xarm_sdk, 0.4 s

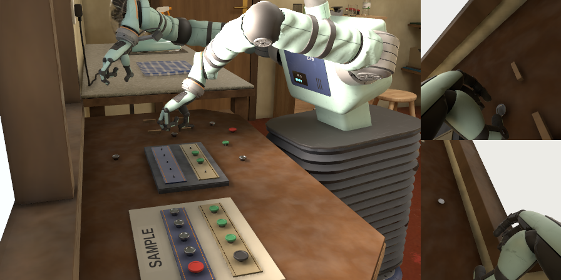R 679 -136 164, 0 0 -100, 91 42 0, 34, tips 12 8 93, 13 71 94, 6 36 62. L 544 -65 31, 0 0 -100, -99 -14 0, 14, tips 14 -21 91, 14 -58 91, 6 -37 62. Base. Camera 926 990 406, -40 -85 -34, -91 42 0
right.set_servo_cartesian([679.2, -136.1, 164.2, 179.8, 0.1, 114.5])
right.set_gripper_position(354)
right.move_thumb(12.2, 7.5, 92.9)
right.move_index(12.5, 71.2, 93.6)
right.move_middle(5.6, 36.1, 62.4)
left.set_servo_cartesian([543.8, -65.4, 30.6, 180.0, 0.0, -82.2])
left.set_gripper_position(149)
left.move_thumb(14.0, -20.7, 90.6)
left.move_index(14.1, -58.4, 91.4)
left.move_middle(5.6, -36.6, 62.2)
base.move(0.0, 0.0, 0.0)

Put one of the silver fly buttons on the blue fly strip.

right.set_servo_cartesian([679.3, -136.3, 164.0, 179.8, 0.0, 114.5])
right.set_gripper_position(357)
right.move_thumb(12.3, 7.4, 92.9)
right.move_index(12.2, 71.8, 93.9)
right.move_middle(5.6, 36.1, 62.5)
left.set_servo_cartesian([543.9, -68.4, 12.6, 180.0, 0.0, -82.2])
left.set_gripper_position(154)
left.move_thumb(13.8, -19.8, 90.3)
left.move_index(14.0, -58.5, 91.4)
left.move_middle(5.6, -36.7, 62.2)
base.move(-0.1, 0.2, 0.0)
